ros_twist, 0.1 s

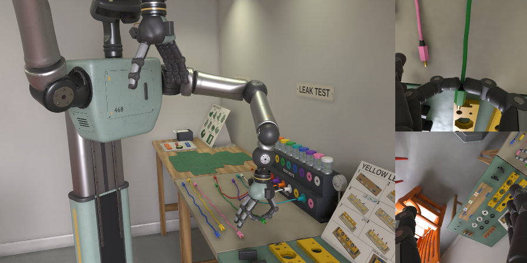R 456 -165 583, 0 0 -100, 0 100 0, 126, tips 0 -75 145, 23 74 147, 0 74 147, -23 74 147. L 468 273 58, -3 -4 -100, 56 83 -5, 2, tips 0 12 128, 23 -81 144, 0 -8 130, -23 -87 141. Base. Camera 1112 -753 628, -66 73 -20, 75 66 -4

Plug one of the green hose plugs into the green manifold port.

right_twist: {linear: {x: 0.000, y: 0.000, z: 0.000}, angular: {x: 0.00, y: 0.00, z: 0.00}}
right_gripper: {position: 0.126}
right_thumb: {thumb_x: 0.000, thumb_y: 0.000, thumb_z: 0.000}
right_index: {index_x: 0.000, index_y: 0.000, index_z: 0.000}
right_middle: {middle_x: 0.000, middle_y: 0.000, middle_z: 0.000}
right_ring: {ring_x: 0.000, ring_y: 0.000, ring_z: 0.000}
left_twist: {linear: {x: 0.000, y: 0.000, z: 0.000}, angular: {x: 0.00, y: 0.00, z: 0.00}}
left_gripper: {position: 0.000}
left_thumb: {thumb_x: 0.000, thumb_y: 0.000, thumb_z: 0.000}
left_index: {index_x: 0.000, index_y: 0.000, index_z: 0.000}
left_middle: {middle_x: 0.000, middle_y: 0.000, middle_z: 0.000}
left_ring: {ring_x: 0.000, ring_y: 0.000, ring_z: 0.000}
cmd_vel: {linear: {x: 0.000, y: 0.000}, angular: {z: 0.00}}
